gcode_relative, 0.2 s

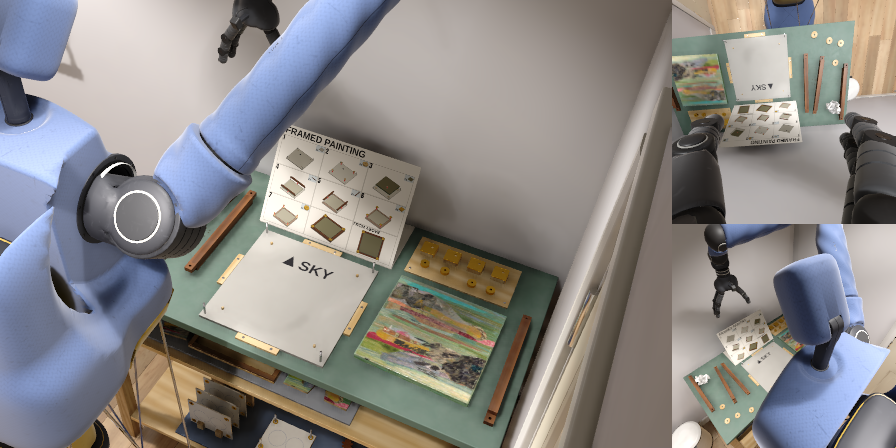R 654 -107 615, 0 -1 -100, 15 99 -1, 152, tips 0 -92 177, 15 90 178, -15 90 178. Base. Camera -647 -852 1571, 66 27 -70, 42 -91 5

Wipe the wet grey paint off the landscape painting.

G91 G1 X-11.0 Y22.4 Z0.2 A0.0 B-0.1 C-1.2 S152.3
